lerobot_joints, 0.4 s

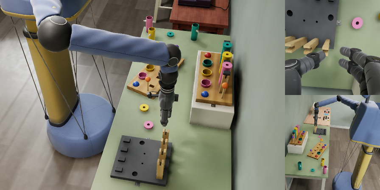R joints 94 59 -113 91 -70 1 24, 760 -529 205, 0 0 -100, -14 99 0, 31, tips 0 -28 177, 15 26 178, -15 26 178. Torso joints 876. Base. Camera 946 -1529 1353, -20 68 -70, 96 29 1
{"j1.pos": 93.8, "j2.pos": 58.9, "j3.pos": -112.6, "j4.pos": 90.9, "j5.pos": -70.4, "j6.pos": 1.2, "j7.pos": 23.7, "grip.pos": 20, "thumb_x.pos": 0.0, "thumb_y.pos": -27.6, "thumb_z.pos": 176.7, "index_x.pos": 15.2, "index_y.pos": 25.7, "index_z.pos": 178.0, "middle_x.pos": -15.2, "middle_y.pos": 25.6, "middle_z.pos": 178.0, "t1.pos": 875.9, "forward.pos": 0.0, "left.pos": 0.0, "turn_left.pos": 0.0}

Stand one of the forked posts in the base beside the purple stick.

{"j1.pos": 92.5, "j2.pos": 58.5, "j3.pos": -112.4, "j4.pos": 87.3, "j5.pos": -69.5, "j6.pos": 1.7, "j7.pos": 23.0, "grip.pos": 21, "thumb_x.pos": 0.0, "thumb_y.pos": -27.5, "thumb_z.pos": 176.8, "index_x.pos": 15.2, "index_y.pos": 26.4, "index_z.pos": 177.7, "middle_x.pos": -15.2, "middle_y.pos": 26.3, "middle_z.pos": 177.7, "t1.pos": 875.9, "forward.pos": 0.0, "left.pos": 0.0, "turn_left.pos": 0.0}
